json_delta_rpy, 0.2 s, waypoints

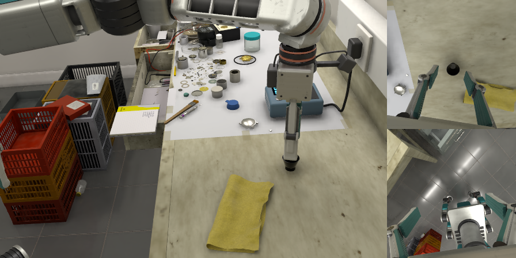R 491 58 195, 0 0 -100, 0 -100 0, 144. L 719 601 68, 0 0 -100, 36 -93 0, 63. Camera 1000 -33 559, -54 64 -55, 80 60 -8

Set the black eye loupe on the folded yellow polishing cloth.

{"right": {"position": {"x": 0.1, "y": 0.1, "z": -0.4}}, "left": {"position": {"x": 0.1, "y": -1.0, "z": -9.0}, "rotation": {"roll": 0.0, "pitch": 0.0, "yaw": -0.1}}}
